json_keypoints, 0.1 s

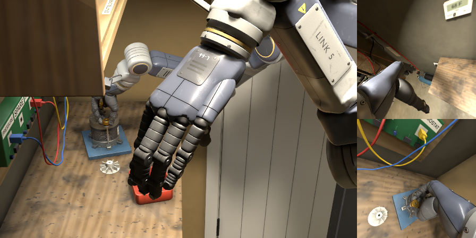R 452 -503 976, 1 1 -100, 52 -85 -1, 16, tips 15 30 124, 23 61 126, 6 61 125, -10 41 59, -21 40 54. L 627 278 1353, 4 -8 -100, -93 -36 -1, 96, tips 15 12 123, 21 -106 124, 4 -106 125, -13 -107 122, -28 -104 102. Base. Camera 850 722 1678, -40 -78 -48, -89 46 0
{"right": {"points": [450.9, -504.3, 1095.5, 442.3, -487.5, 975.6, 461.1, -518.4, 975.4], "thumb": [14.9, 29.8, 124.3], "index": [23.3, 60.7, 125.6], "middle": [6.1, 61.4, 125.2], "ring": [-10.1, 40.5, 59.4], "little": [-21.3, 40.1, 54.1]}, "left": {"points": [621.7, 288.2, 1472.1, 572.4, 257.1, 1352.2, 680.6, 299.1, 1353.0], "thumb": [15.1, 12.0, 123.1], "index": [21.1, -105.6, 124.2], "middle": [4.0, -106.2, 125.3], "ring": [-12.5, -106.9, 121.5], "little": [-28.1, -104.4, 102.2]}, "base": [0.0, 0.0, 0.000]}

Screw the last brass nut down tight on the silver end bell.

{"right": {"points": [452.0, -502.6, 1096.6, 451.0, -491.8, 976.6, 453.9, -513.1, 976.6], "thumb": [15.9, 34.8, 123.3], "index": [23.3, 58.7, 124.6], "middle": [6.1, 58.4, 124.2], "ring": [-9.6, 40.6, 57.8], "little": [-20.3, 40.1, 54.1]}, "left": {"points": [621.7, 288.6, 1472.0, 572.5, 257.3, 1352.2, 680.6, 299.3, 1352.9]}}
